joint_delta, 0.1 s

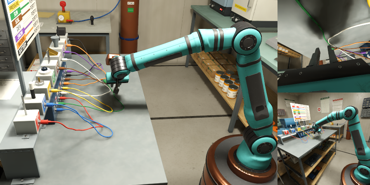R joints 6 17 94 -44 65 95, 830 -220 861, 9 -64 -76, 99 14 0, 26. Base. Camera 842 980 1521, -10 -86 -51, -99 9 4

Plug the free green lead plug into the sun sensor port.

R501506504500493504500 B500500500
